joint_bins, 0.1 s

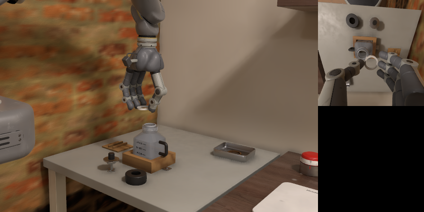R joints 8 43 28 87 -38 64 -82, 666 127 190, 1 3 -100, -1 100 3, 38, tips 0 -31 176, 30 30 178, 0 30 178, -30 30 178. Torso joints 913. Base. Camera -159 -594 420, 76 61 -21, 63 -78 3

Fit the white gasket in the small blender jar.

131 128 128 130 129 125 127 62 128 128 128 128 128 128 128 128 128 128 128 128 128 128 128 128
